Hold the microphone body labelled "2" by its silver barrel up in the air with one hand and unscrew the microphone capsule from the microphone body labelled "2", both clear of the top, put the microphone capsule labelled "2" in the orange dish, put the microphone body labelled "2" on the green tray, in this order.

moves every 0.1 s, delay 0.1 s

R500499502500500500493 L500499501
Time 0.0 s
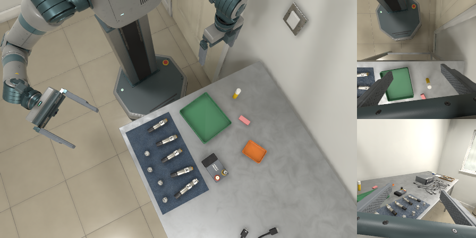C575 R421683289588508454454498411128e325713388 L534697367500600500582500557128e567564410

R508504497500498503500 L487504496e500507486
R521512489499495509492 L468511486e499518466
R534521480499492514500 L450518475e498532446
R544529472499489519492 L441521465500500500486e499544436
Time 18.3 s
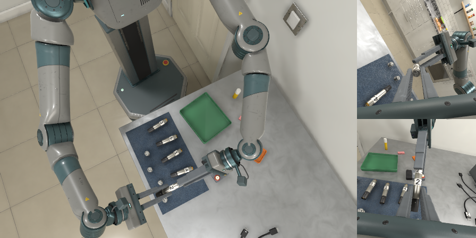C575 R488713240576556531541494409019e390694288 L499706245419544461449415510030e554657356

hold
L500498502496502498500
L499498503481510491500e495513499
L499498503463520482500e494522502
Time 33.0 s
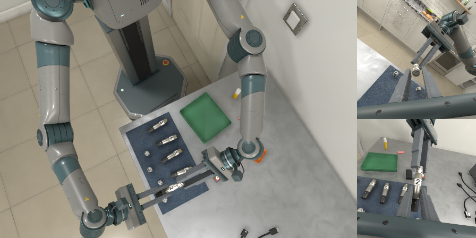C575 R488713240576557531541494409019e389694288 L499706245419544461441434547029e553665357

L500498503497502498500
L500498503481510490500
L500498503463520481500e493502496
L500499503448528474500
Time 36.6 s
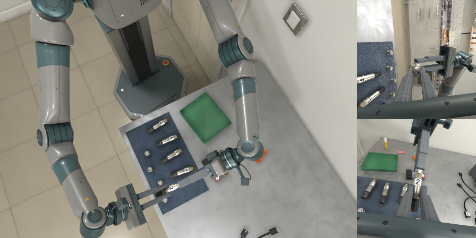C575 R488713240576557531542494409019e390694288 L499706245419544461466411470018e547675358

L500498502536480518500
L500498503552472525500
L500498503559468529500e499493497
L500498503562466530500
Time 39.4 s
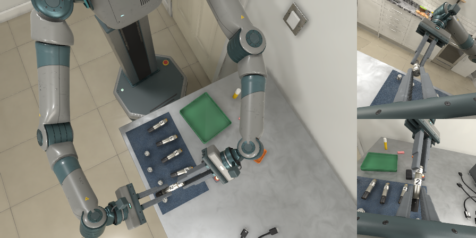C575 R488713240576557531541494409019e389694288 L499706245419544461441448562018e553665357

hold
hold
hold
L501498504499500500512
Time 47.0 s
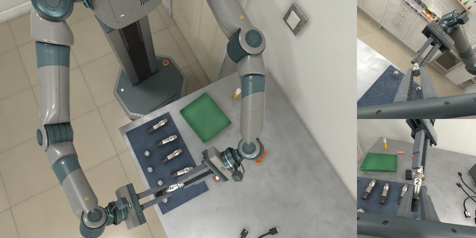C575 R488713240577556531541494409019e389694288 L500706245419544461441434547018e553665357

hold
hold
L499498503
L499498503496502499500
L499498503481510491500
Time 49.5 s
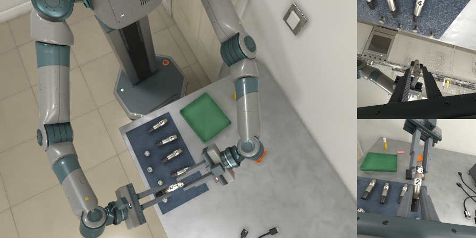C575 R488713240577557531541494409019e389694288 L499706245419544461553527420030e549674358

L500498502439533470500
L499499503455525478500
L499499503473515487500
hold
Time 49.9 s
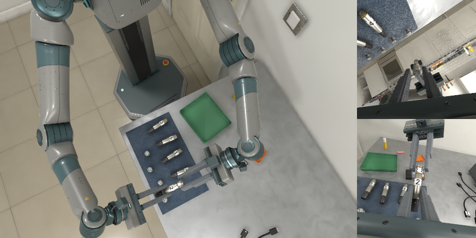C575 R488713240577557531541494409019e389694288 L499706245419544461520458412030e548675358

L500498502496502498470
hold
hold
hold
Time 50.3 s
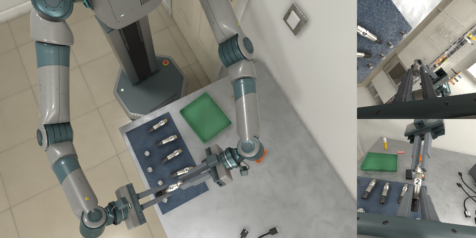C575 R488713240577557531541494409019e389694288 L499706245419544461513448415019e547675357

L500499503503498502500
L500499503518490509500e499494498
L500499503536480518500
L501498503551472525500
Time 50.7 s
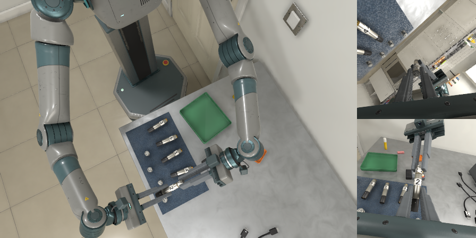C575 R488713240576557531541494409019e389694288 L499706245419544461519456412018e548675358

L501498503559468529500
L500498503562466531500
L500498503563466531500e499491496
L500498503564466531500
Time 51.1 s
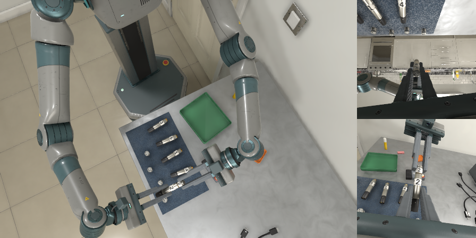C575 R488713240577557531541494409019e389694288 L499706245419544460549512414018e549674358

L501498503564466531500
L501498503564466531500
L500499504564465532500
L500498504564465532500e500492497
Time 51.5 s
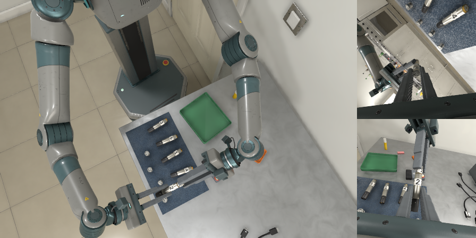C575 R488713240577556531541494409019e389694288 L499706245419544461556579474018e550672358

L500498504564465532500
L501498504564466532500
L500498504563466531500
L500498504563466532500
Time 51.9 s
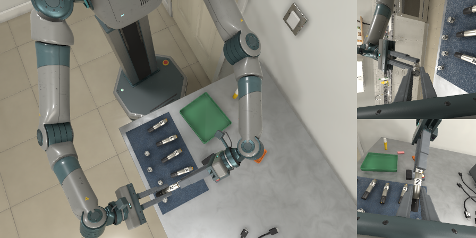C575 R488713240577556531541494409019e389694288 L500706245419544460522585548018e551671358

L500498504563466532500e498491495
L500498504564466532500
L500497503564466532500
L500497503564466532500
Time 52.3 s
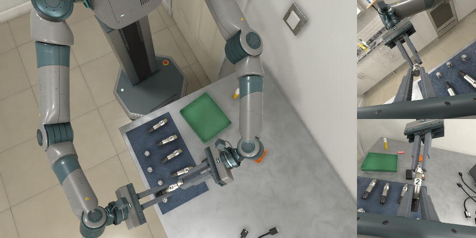C575 R488713240576557531541494409019e389694288 L500706245419544460480544588018e552669358

L500497503564466532500
L500497504563466532500e497492495
L501497504560467530500e498491495
L501497503545476522500e496492497
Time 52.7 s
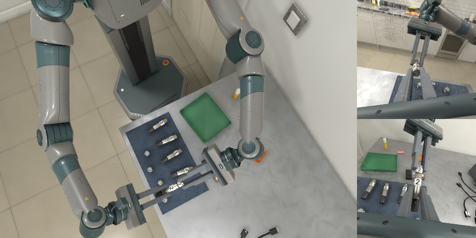C575 R488713240577556531541494409019e389694288 L500706245419544461444462574018e552667357

L500498503527485513500
hold
hold
hold
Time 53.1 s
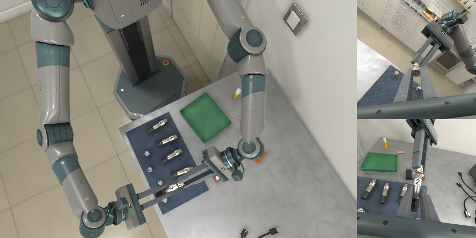C575 R488713240577556531541494409019e389695288 L500706245419544461441434547018e554665357

hold
L510495508
R501499504 L520492512500500498500
R506502513499499502500 L535497518503500494500
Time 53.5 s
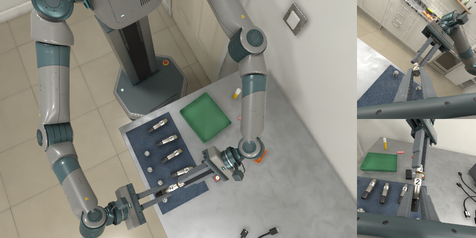C575 R488713240577556531541494409019e389695288 L501706246419544461441434547018e554665358

R513506526498498504500 L544505522505501489500
R520511540497497506500 L551516525508501484500
R525515551497496507500e507516510 L555524526510501481500e512477504
R528518559497496508500 L557527526511500478500
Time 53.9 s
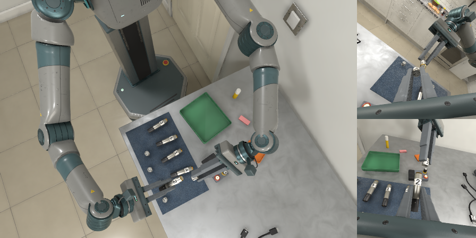C575 R492715247574560531543494410019e389696289 L514708252425555463434439544018e561661361

R531519563497496509500 L558528526511500477500
R532520565496496509500 L559528526511500477500
R532519566496495509500 L559529527511500477500
R532519566496495509500 L559528527511500477500
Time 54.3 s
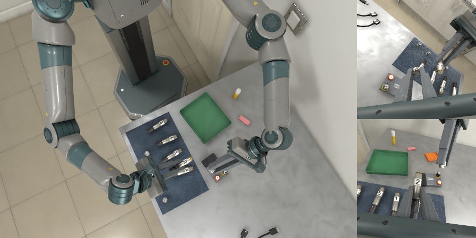C575 R502722265566568531547495412019e391701292 L531717259440574471421451538018e566654363

R532519566496495509500e529514508 L559528527511500477500
R531520566496496510500e533514509 L559527527511500477500
R532520566496496510500 L559527527512500477500
R531519566496496510500 L559526527512500477500
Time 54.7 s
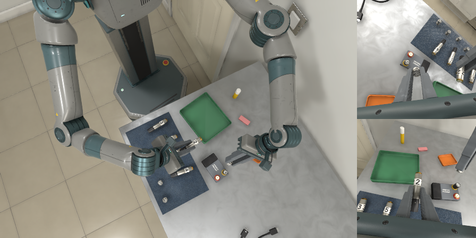C575 R512728285557576531551496414019e398706294 L550726266459589480412467533018e567650364

R531519565496495509500 L560525527511500477500
R531518564496495509500 L559525527511500478500e485502490
R530518562496496509500 L557524526510500478500
R528516557496496508500 L552521524510500480500
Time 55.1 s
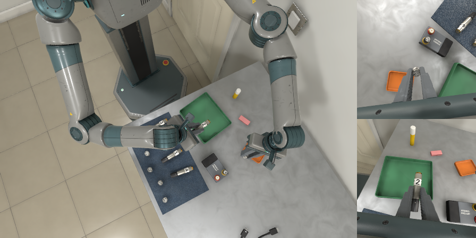C575 R521735304548583530556498417019e409709297 L568734274481598491406484530018e565649362

R524514549497497507500 L544517521508500482500
R516509534498498505500 L530511516506500488500
R509504520 L516506510
hold
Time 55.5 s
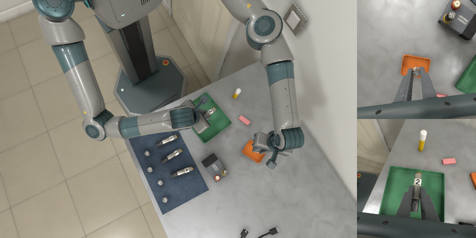C575 R529739318541587529558500419019e421711301 L581740279498600499404498529018e562650360

hold
R499499501 L499499502500500499500
R499499501
hold
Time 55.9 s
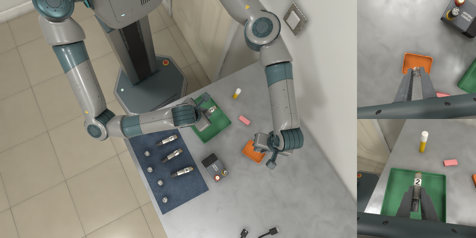C575 R529739319540587529558500419019e423711301 L582740279500600500404500529018e561651360

L499498503
R499499500
R499500500
hold
hold
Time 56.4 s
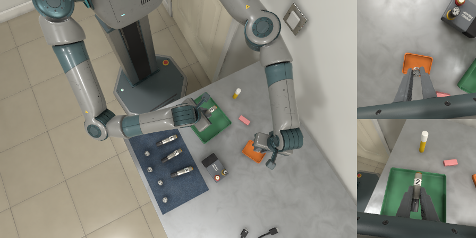C575 R529739319540587529558500419019e423711301 L582740279500600500404500529018e561651360

hold
R499499501 L499512503
L499524503
L498530503
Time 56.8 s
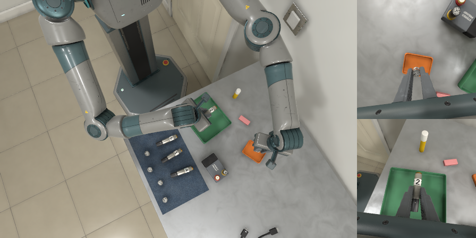C575 R529740319540587529558500419019e423711301 L582742279500600500404500529018e561651360

L499526502
L498517502
L499509503500500500511
L498502504
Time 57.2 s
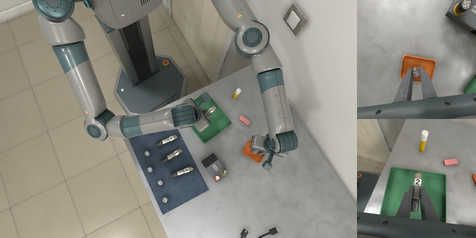C575 R529740319540587529558500419019e422711301 L582750279499600500404499529018e556659357

hold
hold
L499498504
hold
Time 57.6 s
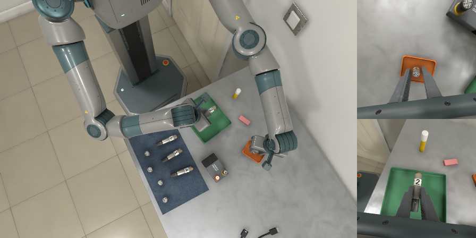C575 R529740319540587529558500419019e422711301 L582750279499600501404499529029e554661357

hold
hold
hold
hold
hold
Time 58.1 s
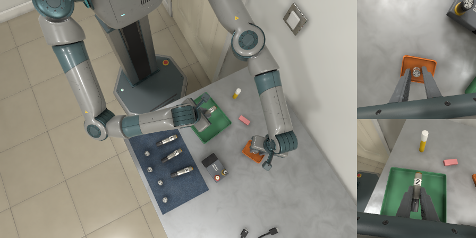C575 R529740319540587529558500419019e422711301 L582750279499600501404499529029e553661356

R499509501e501505505 L498487504
R499519501e498509508 L498475504499500499500
R499526501e497511510 L501460503498500499500
R500526501 L503452501496500498506
R500522501 L507447497493500497500e528456515
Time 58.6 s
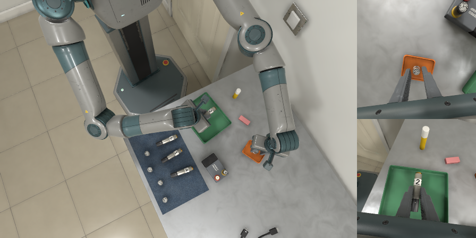C575 R529744319540587529558500419019e422713303 L582745279500600500404500529029e559655359

R499517501 L510447492490500495508
R499511501 L512451490488500495500
R500505501500500500517 L512457490488500495500
R500501501 L509470493491500497500
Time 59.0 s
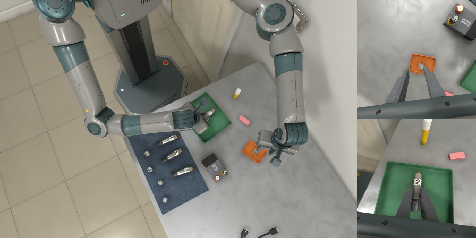C575 R529750319540587529558500419019e420716305 L585730276505599491405507529039e569641364

hold
hold
hold
hold
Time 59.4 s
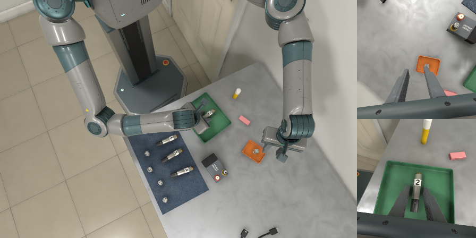C575 R529751319540587529558500419036e420716305 L588723274507598484405512528039e573635368

hold
R499499501 L499498502
hold
L499499501
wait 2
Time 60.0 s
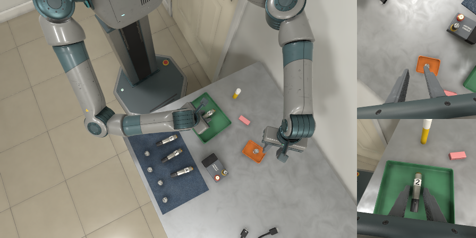C575 R529751319540587529558500419036e420716305 L588723274507598483405512528039e573635368

hold
hold
R497488499
R494476498499500500503
R490462497498501498500
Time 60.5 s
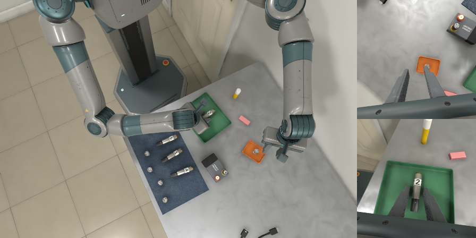C575 R529750319540587529558500419037e420716305 L588723274507598484405512528039e573635368

R486454498498502496504
R481450501496504493500
R478450504495505490503e475497494
R477454506494506489500 L499498501
